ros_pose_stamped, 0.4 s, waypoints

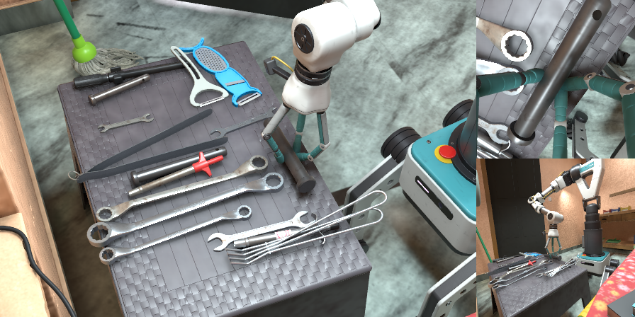R 391 -154 457, 10 -2 -99, -98 15 -10, 15, tips 0 -20 199, 4 10 195, -4 10 195. Camera 894 527 1464, -32 -55 -77, -88 48 1
pose: {position: {x: 0.3913, y: -0.1544, z: 0.4575}, orientation: {x: -0.651, y: 0.758, z: -0.038, w: 0.032}}
gripper: {position: 0.0149}
thumb: {thumb_x: 0.0000, thumb_y: -0.0202, thumb_z: 0.1987}
index: {index_x: 0.0043, index_y: 0.0098, index_z: 0.1954}
middle: {middle_x: -0.0038, middle_y: 0.0098, middle_z: 0.1953}

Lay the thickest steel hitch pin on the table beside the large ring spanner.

pose: {position: {x: 0.3913, y: -0.1543, z: 0.4450}, orientation: {x: -0.650, y: 0.759, z: -0.038, w: 0.032}}
gripper: {position: 0.0255}
thumb: {thumb_x: 0.0000, thumb_y: 0.0120, thumb_z: 0.1867}
index: {index_x: -0.0200, index_y: -0.0113, index_z: 0.1811}
middle: {middle_x: 0.0203, middle_y: -0.0114, middle_z: 0.1812}
